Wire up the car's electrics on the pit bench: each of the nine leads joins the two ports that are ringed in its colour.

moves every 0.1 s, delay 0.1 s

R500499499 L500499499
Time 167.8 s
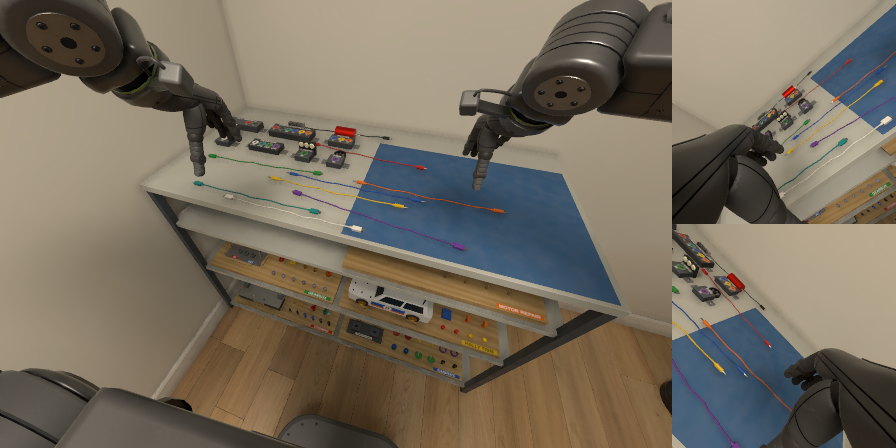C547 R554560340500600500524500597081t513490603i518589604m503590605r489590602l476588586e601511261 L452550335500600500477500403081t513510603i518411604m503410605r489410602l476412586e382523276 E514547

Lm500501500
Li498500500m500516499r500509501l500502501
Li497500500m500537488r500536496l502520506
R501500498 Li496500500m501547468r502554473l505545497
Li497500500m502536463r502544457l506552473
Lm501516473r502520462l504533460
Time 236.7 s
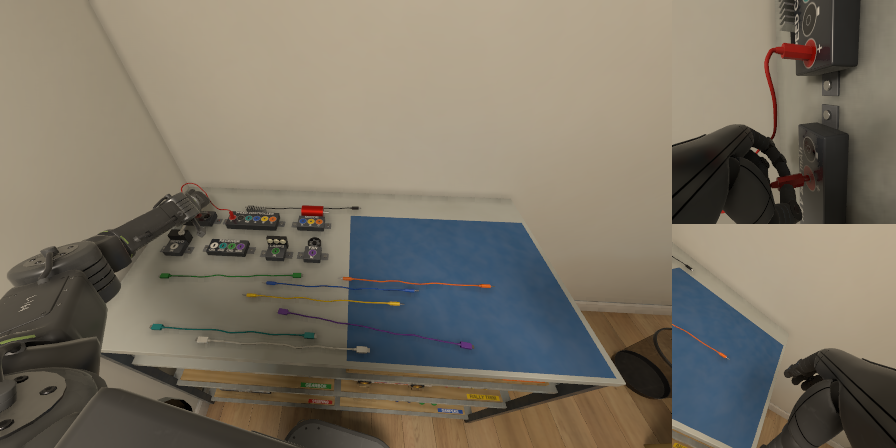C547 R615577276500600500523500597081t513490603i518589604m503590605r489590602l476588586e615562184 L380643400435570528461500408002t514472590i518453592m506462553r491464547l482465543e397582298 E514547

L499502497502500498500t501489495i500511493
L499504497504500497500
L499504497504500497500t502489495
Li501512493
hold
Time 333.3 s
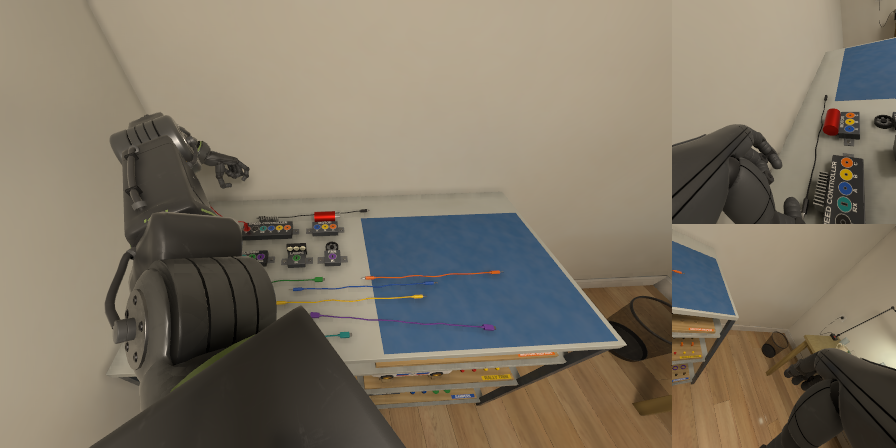C546 R619577191500600500579500562081t513490603i518589604m503590605r489590602l476588586e562562120 L422615403523593471431494427020t513483590i514438592m505463562r491466555l482467550e427550339 E552546

R500500499 L498494486480488511500e521478511
L496493483476482516500e533473516
L493489481474476520500e544473518
L490485481474469526500e558478520
R500500499 L490478485477463531500e571488520
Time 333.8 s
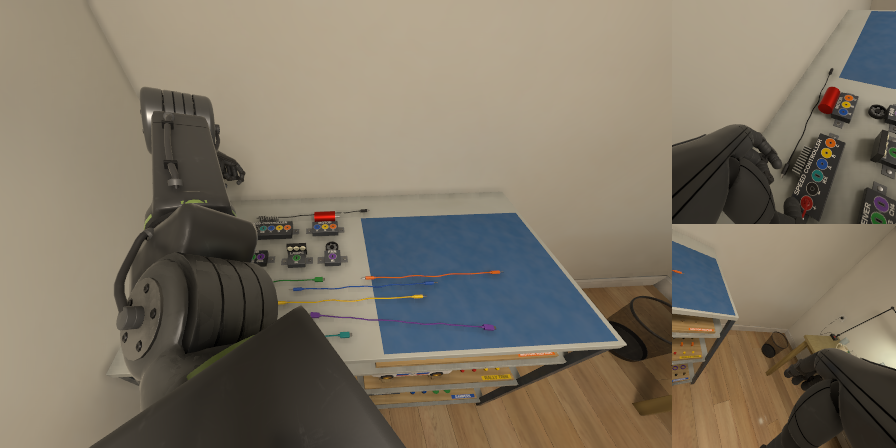C546 R619577192500600500579500562081t513490603i518589604m503590605r489590602l476588586e561562120 L419610395513583445464452420020t513483590i514438592m505463562r491466555l482467550e442540345 E552546

L492470491484458536500e583500518
L500462501494457539500e592515513
L513455512506458541500e597530506
L532452523518464540500e599548496
L555453530528472537500e596565483
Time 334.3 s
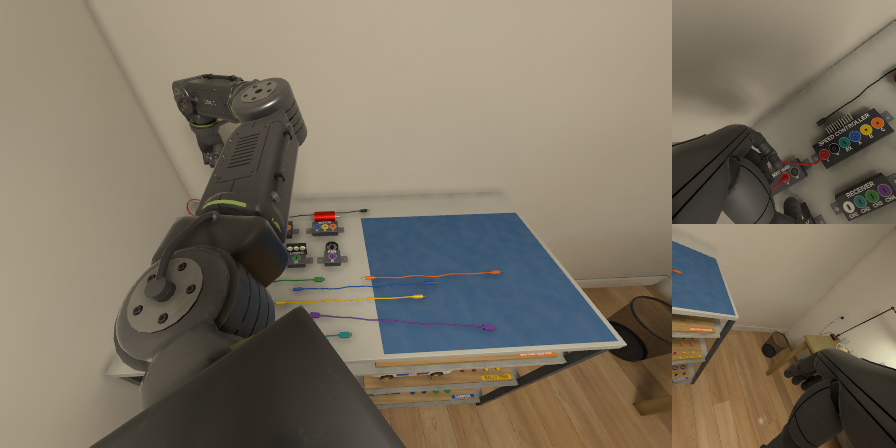C546 R619577192500600500579500562081t513490603i518589604m503590605r489590602l476588586e561562120 L420596397502585448537451421020t513483590i514438592m505463562r491466555l482467550e479546350 E552546

L579460533535482530500e587577470
L602472530538493521500e575581458
L619487522538502511500e561582448
L627501510534509503500e547577441
L626511496528514495500e535569439
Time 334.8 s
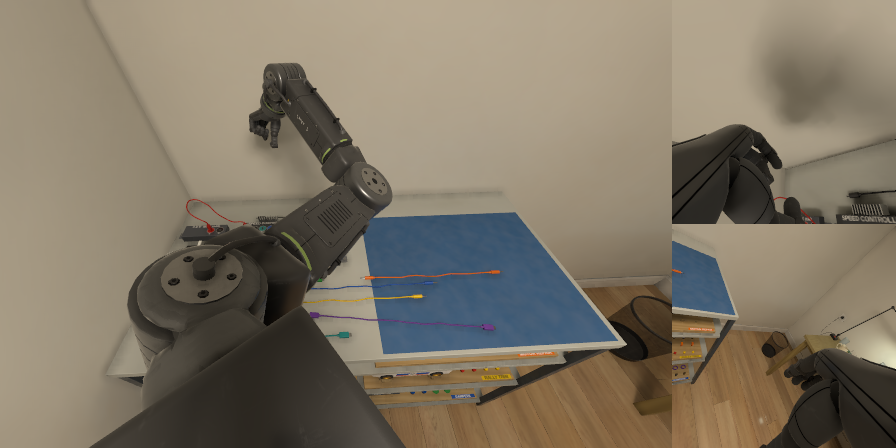C546 R618577191500600500579500562081t513490603i518589604m503590605r489590602l476588586e561562120 L461585410479598497555509417020t513483590i514438592m505463562r491466555l482467550e510578333 E552546

L615517485522516491500e524557441
L598519478516516488500e516545448
L576517478510513489500e510532458
L552513482506509491500e506521471
L528508489503505494500
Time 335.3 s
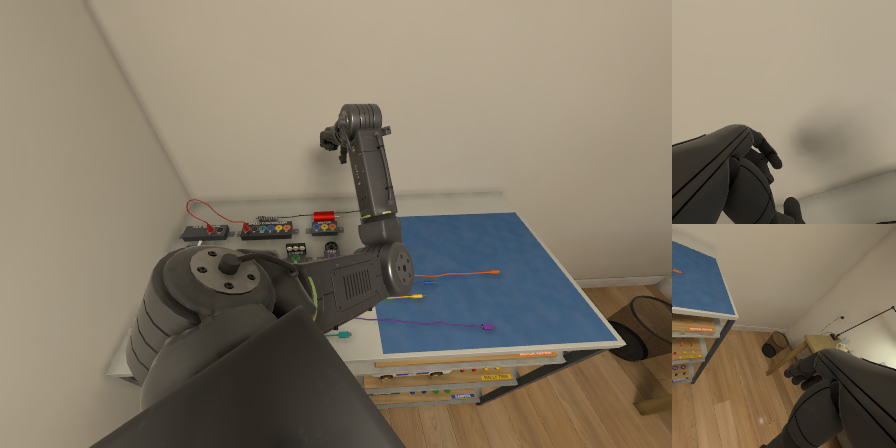C546 R618577191500600500579500562081t513490603i518589604m503590605r489590602l476588586e560562120 L501592404493597523540524411020t513483590i514438592m505463562r491466555l482467550e517597312 E552546

hold
hold
hold
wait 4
L497500501
hold
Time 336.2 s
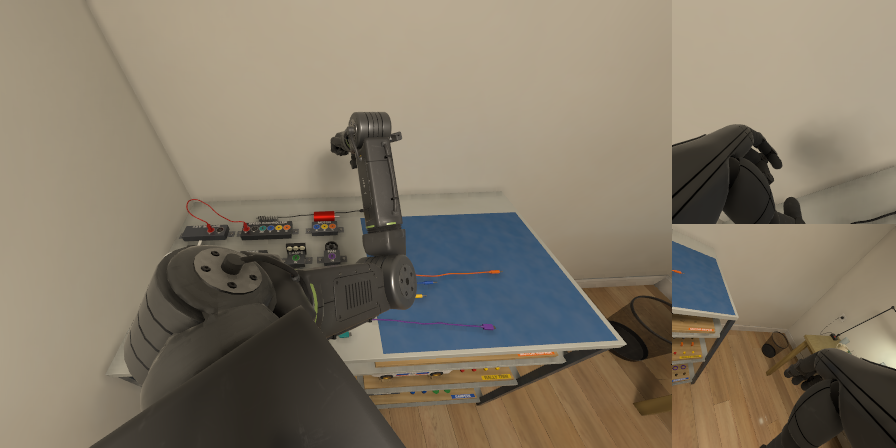C546 R618577191500600500579500562081t513490603i518589604m503590605r489590602l476588586e561562120 L505592403496597524539524411020t513483590i514438592m505463562r491466555l482467550e517598310 E552546

hold
hold
hold
L498498501
L496492505504501501500e491505506
L493482512510503503500e478511513
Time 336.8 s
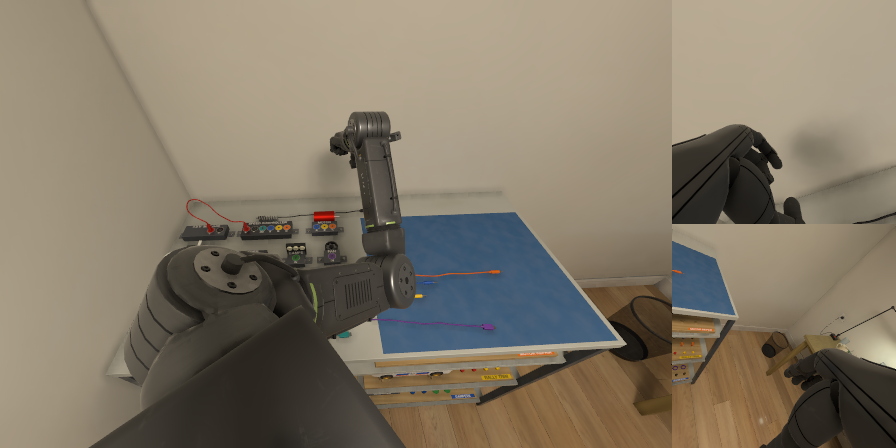C546 R618577191500600500579500562081t513490603i518589604m503590605r489590602l476588586e560562120 L504591404496596526538526411020t513483590i514438592m505463562r491466555l482467550e517598311 E552546

L493471519516507506500e461518521
L500463521521512509500e444522527
L511463518522519513500e428523530
L527475509520526518500e415519530
L540497498515531522500e408512527
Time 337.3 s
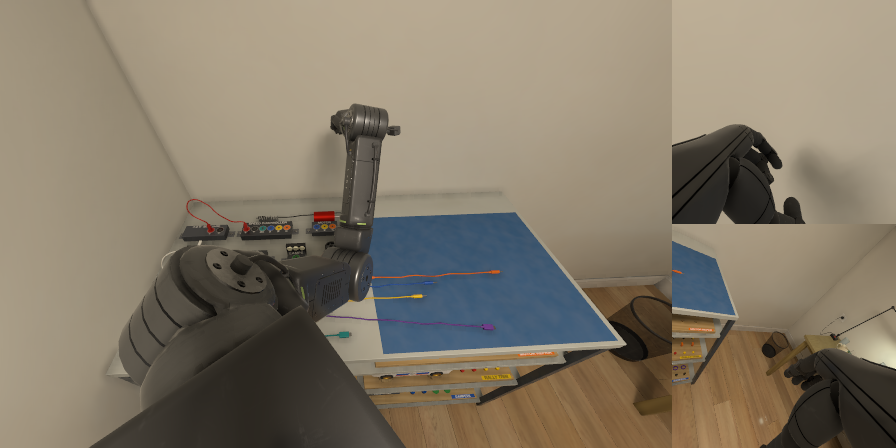C546 R618577191500600500579500562081t513490603i518589604m503590605r489590602l476588586e561562120 L508577412489583554510555417020t513483590i514438592m505463562r491466555l482467550e493607322 E552546

L546525487507534525500e406503523
L542551477499533526500e411493519
L530566472492530525500e422486515
L516569471489523522500e437483511
L505557476489516517500e456484508
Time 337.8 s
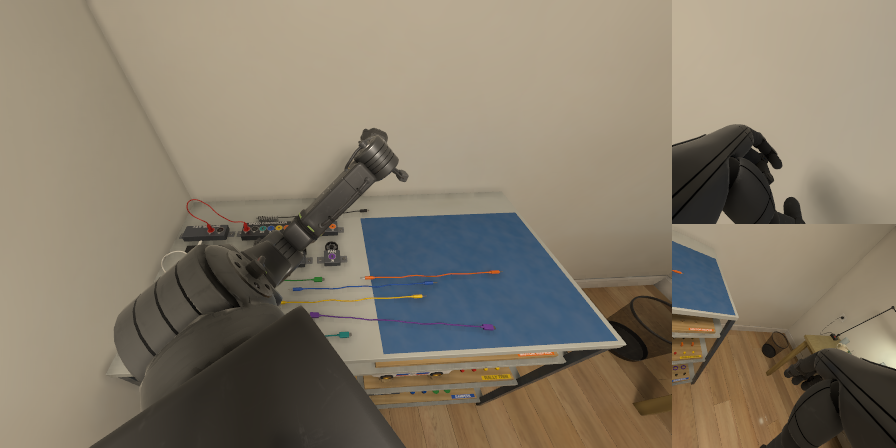C546 R618577192500600500579500562081t513490603i518589604m503590605r489590602l476588586e561562120 L522596404484580558460549422020t513483590i514438592m505463562r491466555l482467550e459605329 E552546

L500537484492509510500e474489504
L498517492495505505500
hold
hold
L499500499
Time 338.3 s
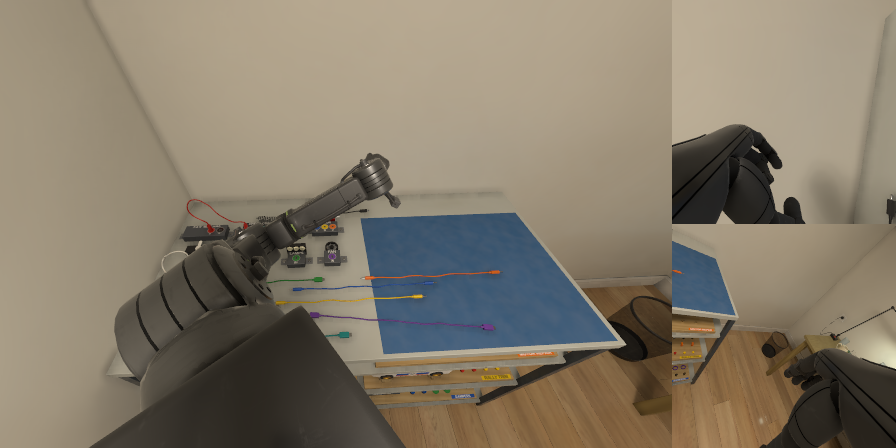C546 R618577192500600500579500562081t513490603i518589604m503590605r489590602l476588586e561562120 L522606400481582554449539423020t513483590i514438592m505463562r491466555l482467550e452602331 E552546

hold
hold
hold
hold
L500499499
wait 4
L503498499501501499500
L516494495501505497500e503494506
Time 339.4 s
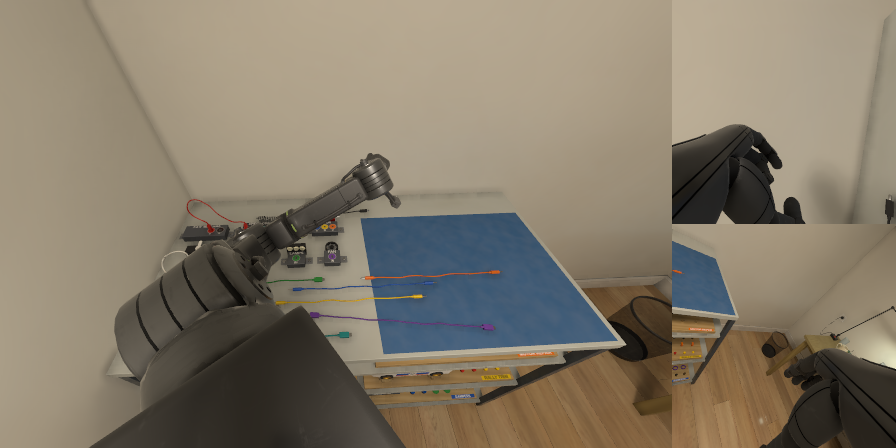C546 R618577192500600500579500562081t513490603i518589604m503590605r489590602l476588586e561562120 L523605400481582554449539423020t513483590i514438592m505463562r491466555l482467550e452602331 E552546

L534488490500511495500e506487513
L551482482499518493500e508477521
L562480474497523492500e509468526
L564481467495526491500e508459528
L557485464492526492500e504454527
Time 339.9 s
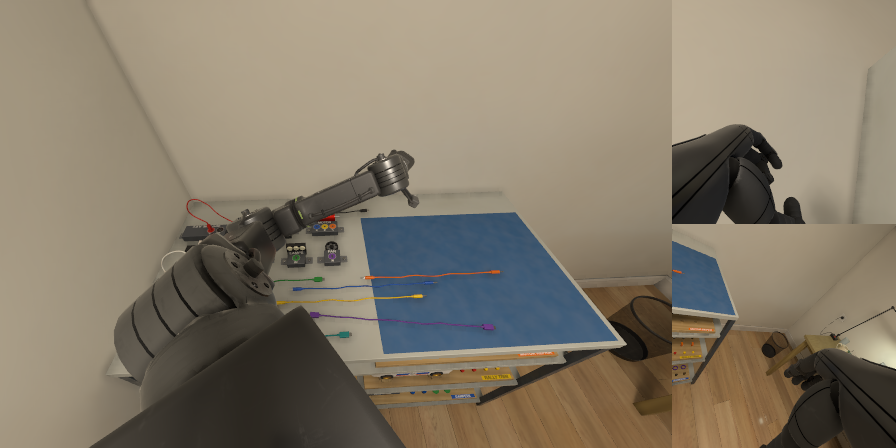C546 R618577192500600500579500562081t513490603i518589604m503590605r489590602l476588586e561562120 L544599392502584554436543437020t513483590i514438592m505463562r491466555l482467550e456592339 E552546

L543492464488524493500e499449525
L527499468485519494500e493448521
L511504475482513495500e487450516
L498508483481508496500e485455511
L489509490482504497500e485461507
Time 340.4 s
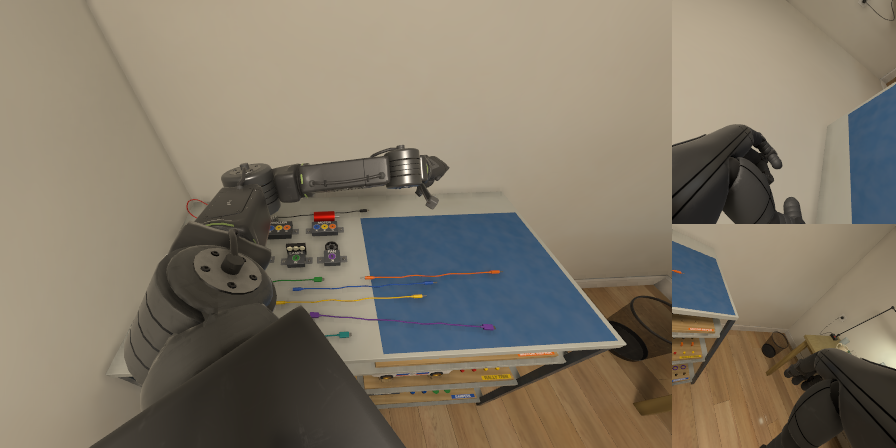C546 R618577191500600500579500562081t513490603i518589604m503590605r489590602l476588586e561562120 L556599378522593531424536446020t513483590i514438592m505463562r491466555l482467550e454572347 E552546

L486508494484501498500e484472503
L487506497488499498500e488481501
L492503499492499499500e493490500
L496501499e497496500
Le499499500
